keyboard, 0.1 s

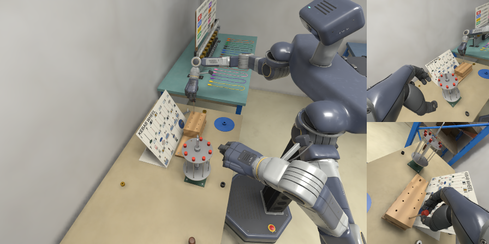R 40 814 1028, 0 100 0, -32 0 -95, 10, tips 15 32 125, 24 57 125, 6 56 126, -10 40 66, -21 39 60. L 146 516 349, 2 91 42, 76 25 -59, 50, tips 14 -14 124, 24 -79 126, 6 -80 125, -10 -40 66, -21 -39 60. Base. Camera 1753, -3 71 71, 100 4 0

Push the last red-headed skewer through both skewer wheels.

R> x10 thumb 0 3 -2 index 0 -2 -1 L> x1
